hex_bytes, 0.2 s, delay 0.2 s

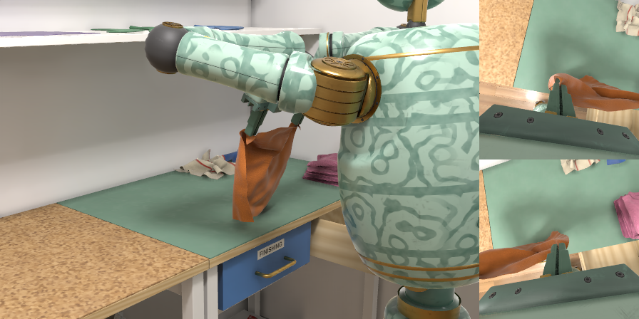R 150 261 1479, -35 89 30, 65 0 76, 2. L 29 260 1330, -35 89 30, 65 0 76, 2. Base. Camera 1312, 0 24 97, 100 0 0

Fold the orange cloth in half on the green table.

85E8096F07F87E67F8F6F8548006F1800800800FFF800800800
